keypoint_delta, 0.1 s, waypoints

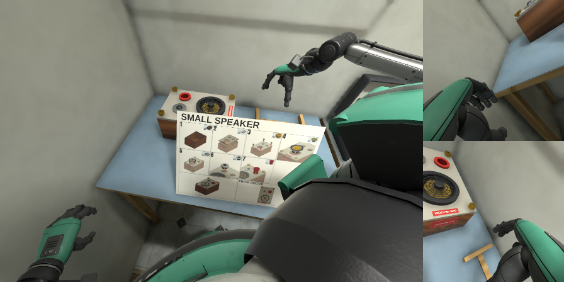R 249 342 497, 1 100 -1, -43 1 90, 96, tips 15 -12 123, 24 106 124, 6 106 125, -10 40 66, -21 39 60. L -340 533 98, -10 91 40, 20 41 -89, 46, tips 15 -17 124, 21 -77 125, 4 -77 125, -13 -77 121, -27 -79 109. Base. Head -35 48. Camera 572, 3 78 62, 100 -3 0

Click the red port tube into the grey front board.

done
